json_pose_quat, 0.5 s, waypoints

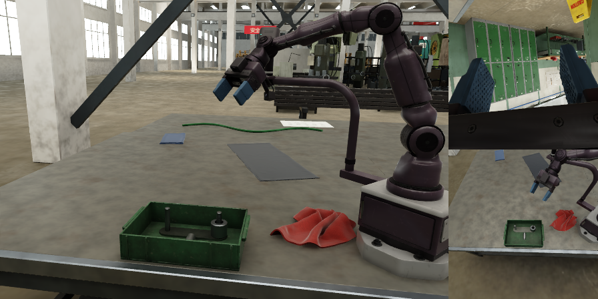R 329 -351 1173, 72 3 -69, -6 100 -3, 72. Camera 906 404 1259, -58 -78 -24, -80 59 2
{"arm": {"position": [0.329, -0.351, 1.173], "rotation": [0.393, -0.036, 0.919, -0.001], "gripper": 0.072}}

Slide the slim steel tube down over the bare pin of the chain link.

{"arm": {"position": [0.383, -0.383, 1.062], "rotation": [0.349, -0.179, 0.917, 0.072], "gripper": 0.060}}
